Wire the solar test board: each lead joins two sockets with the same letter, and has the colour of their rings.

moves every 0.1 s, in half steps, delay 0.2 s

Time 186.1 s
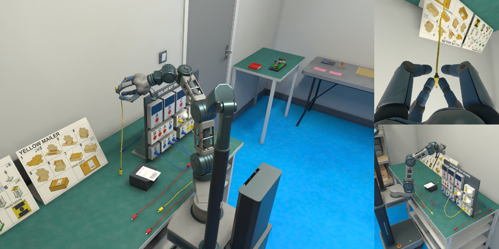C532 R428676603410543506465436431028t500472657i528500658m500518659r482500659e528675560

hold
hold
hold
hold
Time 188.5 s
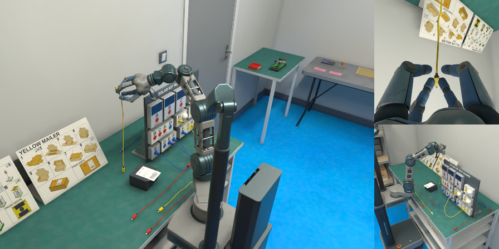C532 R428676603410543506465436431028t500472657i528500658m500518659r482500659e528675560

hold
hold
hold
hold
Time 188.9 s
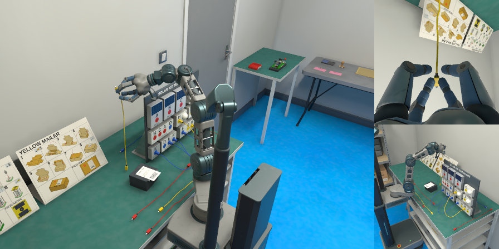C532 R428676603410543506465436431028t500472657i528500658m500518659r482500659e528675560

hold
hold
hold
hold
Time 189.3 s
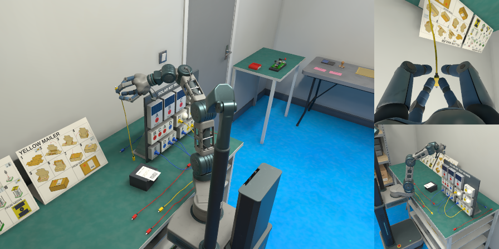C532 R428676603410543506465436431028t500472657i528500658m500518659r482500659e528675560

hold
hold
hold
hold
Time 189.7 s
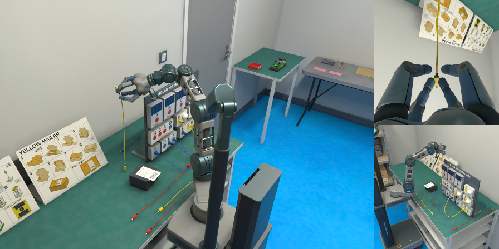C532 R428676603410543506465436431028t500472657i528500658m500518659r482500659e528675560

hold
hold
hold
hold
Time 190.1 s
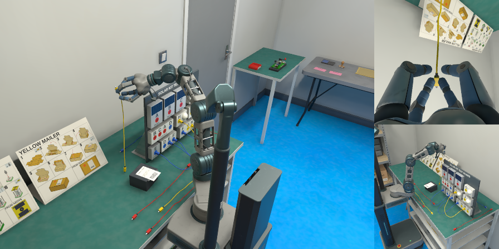C532 R428676603410543506465436431028t500472657i528500658m500518659r482500659e528675560

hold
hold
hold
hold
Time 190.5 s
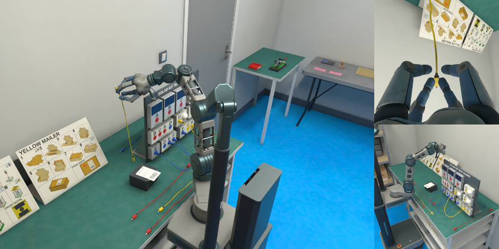C532 R428676603410543506465436431028t500472657i528500658m500518659r482500659e528675560

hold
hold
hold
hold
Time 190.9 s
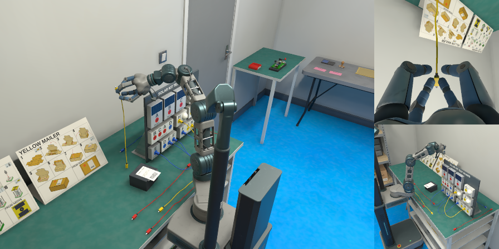C532 R428676603410543506465436431028t500472657i528500658m500518659r482500659e528675560

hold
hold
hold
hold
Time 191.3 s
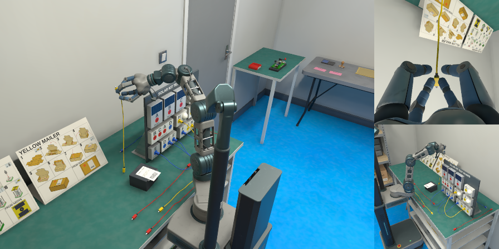C532 R428676603410543506465436431028t500472657i528500658m500518659r482500659e528675560

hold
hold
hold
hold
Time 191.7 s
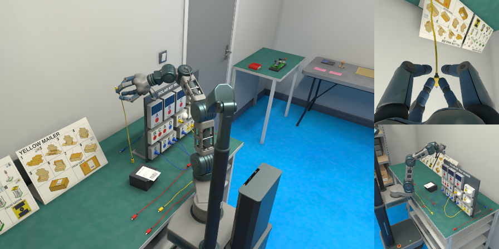C532 R428676603410543506465436431028t500472657i528500658m500518659r482500659e528675560

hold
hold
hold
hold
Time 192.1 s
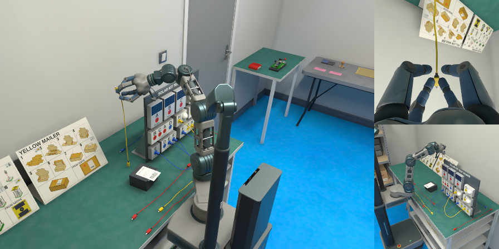C532 R428676603410543506465436431028t500472657i528500658m500518659r482500659e528675560

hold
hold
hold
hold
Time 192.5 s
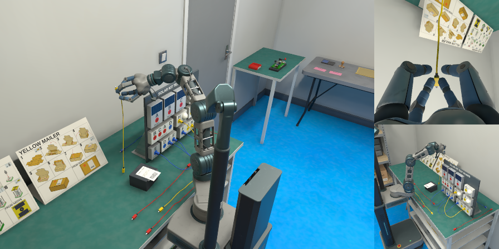C532 R428676603410543506465436431028t500472657i528500658m500518659r482500659e528675560

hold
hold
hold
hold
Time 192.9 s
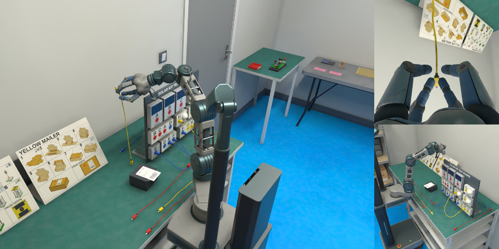C532 R428676603410543506465436431028t500472657i528500658m500518659r482500659e528675560

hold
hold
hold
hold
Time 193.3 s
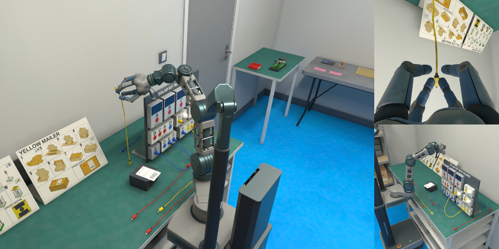C532 R428676603410543506465436431028t500472657i528500658m500518659r482500659e528675560

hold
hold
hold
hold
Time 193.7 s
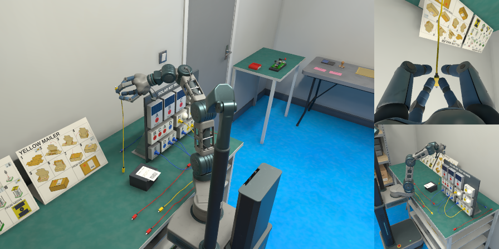C532 R428676603410543506465436431028t500472657i528500658m500518659r482500659e528675560

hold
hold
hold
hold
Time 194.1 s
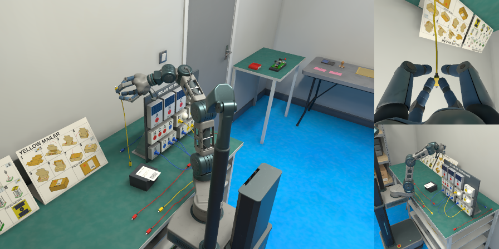C532 R428676603410543506465436431028t500472657i528500658m500518659r482500659e528675560

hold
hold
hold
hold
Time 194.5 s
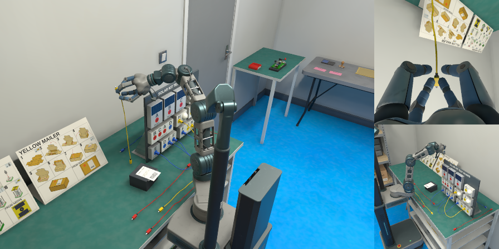C532 R428676603410543506465436431028t500472657i528500658m500518659r482500659e528675560

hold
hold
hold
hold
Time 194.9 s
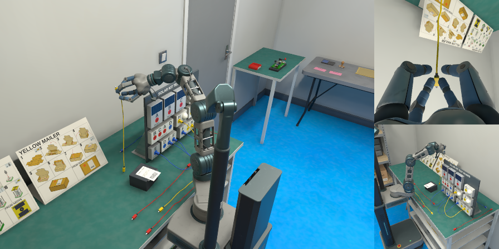C532 R428676603410543506465436431028t500472657i528500658m500518659r482500659e528675560

R509480495500508500500
R517458490500518500500
R527438483501522503500
R534430480500524504500
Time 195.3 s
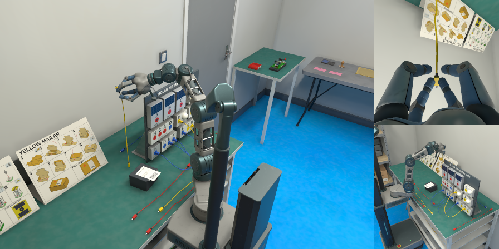C532 R429673603410543509462436433028t500472657i528500658m500518659r482500659e528674559

R546422478500524504500
R558416470500524504500
R571422465502522505500
R583438463503522503500
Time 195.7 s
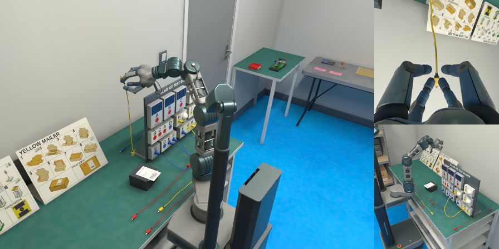C532 R437658599412541525453435440028t500472657i528500658m500518659r482500659e532674553

R593458463501524503500
R603476467500524500500
R607496473499524497500
R609510483497524497500
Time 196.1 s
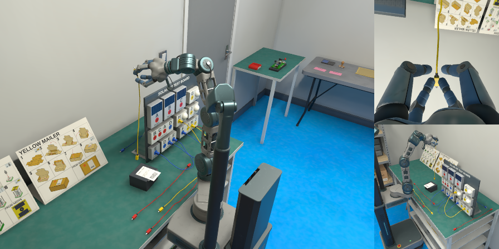C532 R455646592417538540445434448028t500472657i528500658m500518659r482500659e539673550

R608522491496524494500
R607526497495524491500
R607528508493526491500
R604530515493526491500e564504451
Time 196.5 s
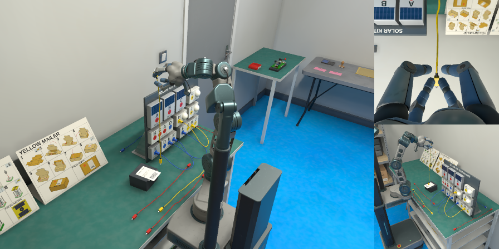C532 R479648589426541553435435460028t500472657i528500658m500518659r482500659e553674539

R601530527492524492500e559504447
R600530535494524493500e549500455
R598528545494524493500e535496469
R592526554493522495500e526494480
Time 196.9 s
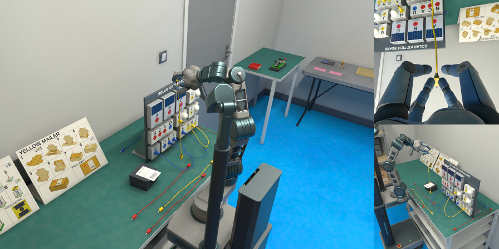C532 R501654593439548563426437476028t500472657i528500658m500518659r482500659e567675529

R587524562495522496500
R586522569497522497500
R579522576497520497500
R575520579496518498500
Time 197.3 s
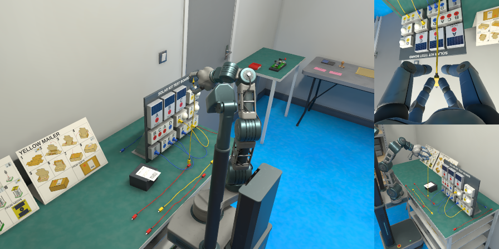C532 R521660605451552570421439490028t500472657i528500658m500518659r482500659e572674524

R574524581496516498500
R572526582496514498500
R571532580497512497500
R572538578497510497500
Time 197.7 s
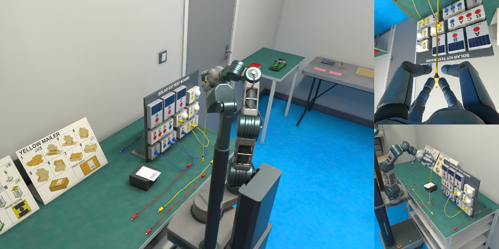C532 R537665622461555574420440502028t500472657i528500658m500518659r482500659e574673529

R569544574494506498500
R564552575493504497500
R560560575493500497500
R550566573493498495500
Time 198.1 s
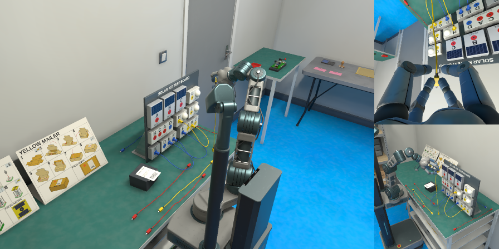C532 R552674638466558574419442508028t500472657i528500658m500518659r482500659e576674538

R542572572492496494500
R533578572490496494500
R524582571489494495500
R516588565490494494500
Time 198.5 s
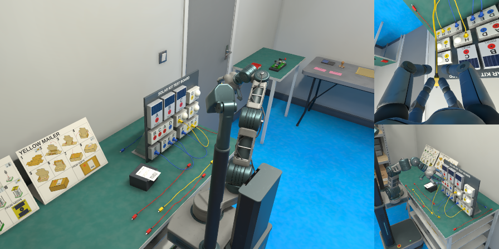C532 R562689653466564569417445510028t500472657i528500658m500518659r482500659e581677550

R509592560490494494500e510528554
R502594553488494493500
R497598549488494493500
R487602542490494494500
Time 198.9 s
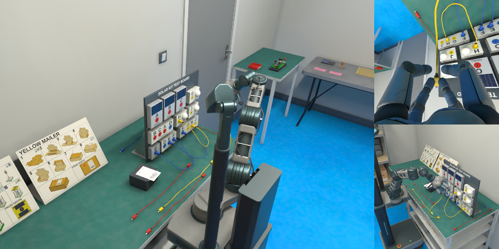C532 R565709667466571562414450510028t500472657i528500658m500518659r482500659e583683563

R481604531490494494500
R477604523490494492500
R471604518490494492500e487524521
R465606511490492492500
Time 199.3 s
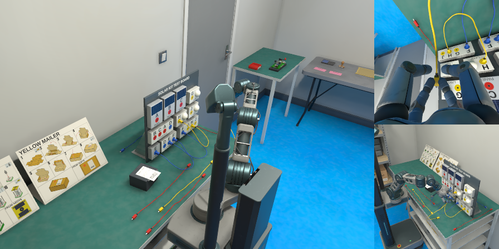C532 R562731674466577554411455509028t500472657i528500658m500518659r482500659e582688572

R459602505492490494500
R453600504492488494500
R446596505493486495500
R439594507494484493500
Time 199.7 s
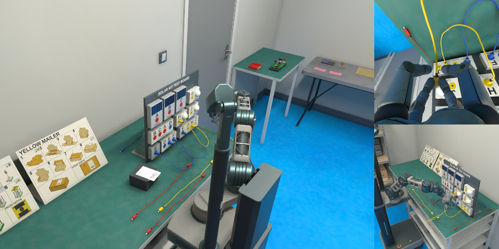C532 R555753677467582546409459506028t500472657i528500658m500518659r482500659e579693577

R435584510496482494500
R434574513495480496500e471544544
R439562516497478497500
R446550516497478497500
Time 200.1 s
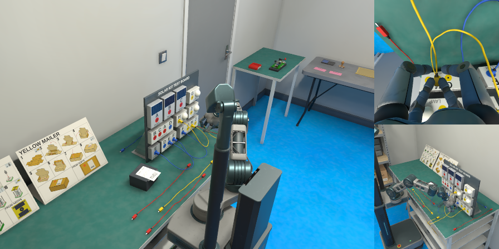C532 R542772678465586538407463496028t500472657i528500658m500518659r482500659e573699584

R454538516499482497500
R464530513500484500500
R472524510502488501500
R479518509502492501500
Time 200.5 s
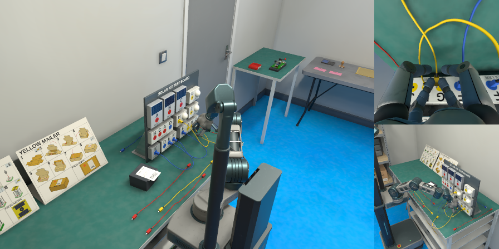C532 R531782682461587531408465483028t500472657i528500658m500518659r482500659e568708594

R485510505501496503500
R495504502
hold
hold
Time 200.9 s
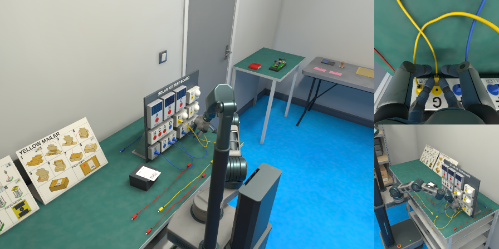C532 R527786683459586529409464478028t500472657i528500658m500518659r482500659e566712597

hold
R491498505
R484496508
R481498509
R488498508
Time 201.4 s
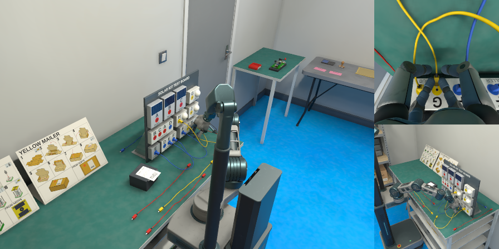C532 R527786683459586529409464478028t500472657i528500658m500518659r482500659e565712598

R493496506502500501500
R494496504503498503500
R495498502506498507500
R494498504507500509500
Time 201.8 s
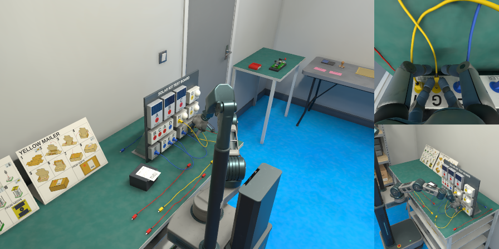C532 R524785685459586529409464478028t500472657i528500658m500518659r482500659e564713599

R492496503507500509500
R492496503507500509500
Rm500496497r504500497
Rr505500496
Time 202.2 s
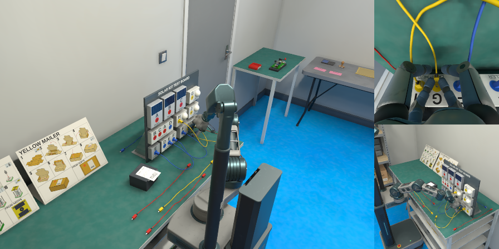C532 R524785685454583532411460476028t500472657i528500658m500518659r482500659e566713598

Rm500496497
Rm500494496r510500495
Rm500491495r513500494
Rm500489495r515500493
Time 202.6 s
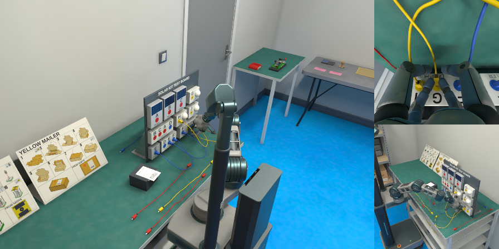C532 R524785685452581533412459476028t500472657i528500658m500518658r481500658e567713598

hold
R490496502503500503500
R490494502506500507500
R488492502509498510500m500497500r504500500
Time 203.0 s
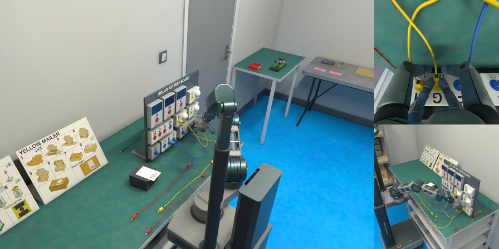C532 R523785685452581534412458476028t500472657i528500658m500518658r481500658e566713598

R488492502508498512500m500495500r506500499
R488494504508500512500m500492499r509500498
R490496502507500509500m500489497r512500496
R488494502506498507500m500487495r515500494
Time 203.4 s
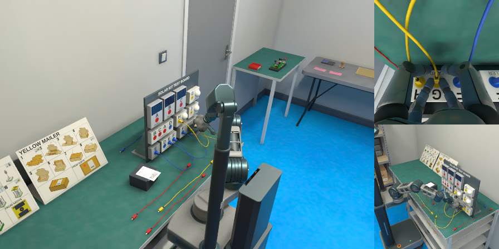C532 R523784686447576537415454474028t500472657i528500658m500519659r481500659e568713597

Rm500485493r516500492
R490500502
R488502504
R488502504
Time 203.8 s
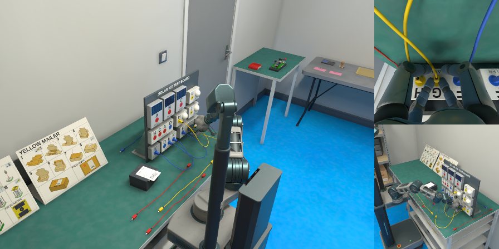C532 R523783686444573539417452472028t500472657i528500658m500518660r482500659e570713596

R488502504
hold
hold
hold
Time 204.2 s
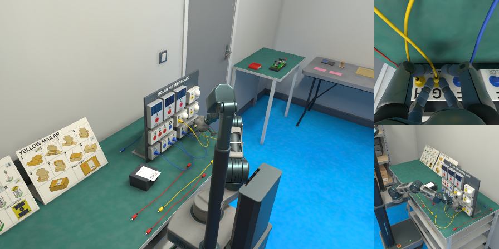C532 R522784686444573539417452472027t500472657i528500658m500518659r482500659e570714596

Rm500506500r494500500
Rm500508500r492500500
Rr492500499
Rm500507500r491500500
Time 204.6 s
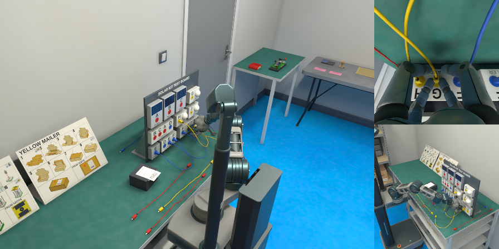C532 R522783686444573540417451472029t500472657i528500658m500520659r479500659e570714596

Rm500507502r491500502
Rm500507503r494500503
Rm500501503r502500502
Rm500497502r507500501
Rm500496501r508500500
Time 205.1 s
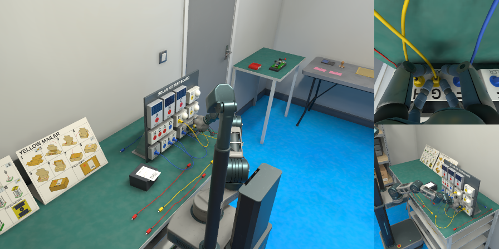C532 R522784686444573539417452472033t500472657i528500658m500523658r476500657e569714596

hold
Rm500504500r496500501
Rm500506499r494500500
R496502500499500502500m500508499r492500500
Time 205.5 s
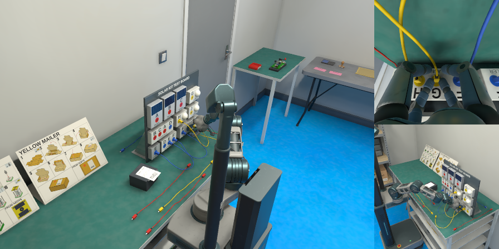C532 R521783686444573540417451472029t500472657i528500658m500520660r480500659e569714596

R502496496507500509500r491500501
R508490492514500519500m500506502r491500502e531512478
R514486488518500525500m500503503r492500504e540518478
R517488490516500524500m500498502r499500503e537516483
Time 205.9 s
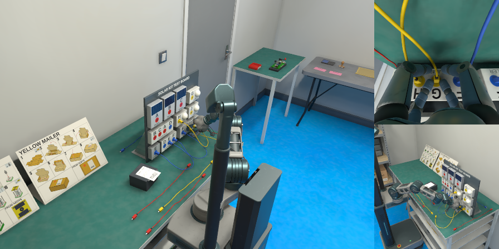C532 R522783686442571541418450471033t500472657i528500658m500524658r477500658e570714596

R511494494511500515500m500496499r504500499
Rm500497498r506500497
R501500498501500503500m500499498
Rr502500498
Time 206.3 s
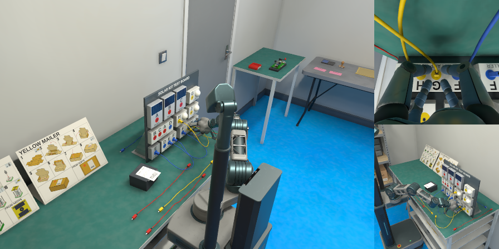C532 R524781685433557548426442465035t500472657i528500658m500525660r472500661e577717592

Rm500500499
R500500500
hold
R500504500
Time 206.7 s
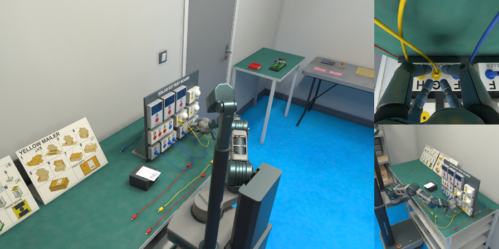C532 R524781684432555548427441465033t500472657i528500658m500524658r476500658e578717592

R501506498
hold
R498502499
hold
hold
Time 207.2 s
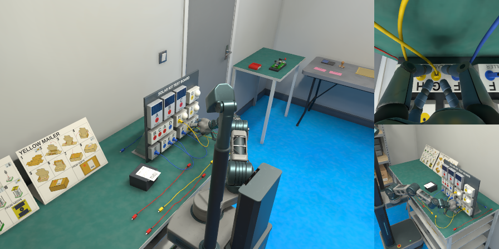C532 R524781684432556548427441465033t500472657i528500658m500524658r476500658e578717592

hold
Rt500511500i492500501m500492500r508500500
Rt500513501
Rt500512500i492500501
Ri492500500
